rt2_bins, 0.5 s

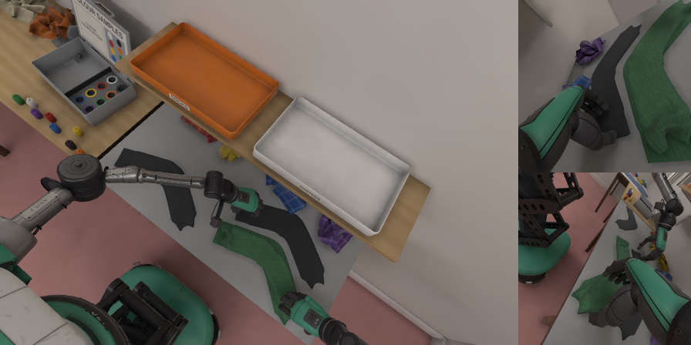R 393 -382 89, 1 -1 -100, 4 100 0, 72, tips 15 3 124, 21 91 125, 4 90 126, -13 91 122, -27 89 109. L 564 -76 40, -1 0 -100, -52 85 0, 41, tips 15 -19 124, 21 -75 125, 4 -75 125, -12 -75 121, -28 -76 109. Base. Camera 322 -179 978, 38 15 -91, 58 -81 11

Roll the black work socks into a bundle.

0 169 131 128 128 127 80 139 128 140 128 128 117 128 128 117 128 128 118 128 128 118 129 128 128 128 128 128 128 147 128 128 128 128 128 128 128 128 128 128 128 128 128 128 128 128 128 128
